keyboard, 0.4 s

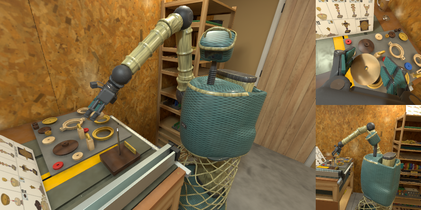R -300 322 602, -63 76 -13, -21 0 98, 78. Base. Camera 1401, 2 41 91, 100 -4 0

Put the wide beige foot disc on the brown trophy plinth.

> d72 r20 s56 q8 x10
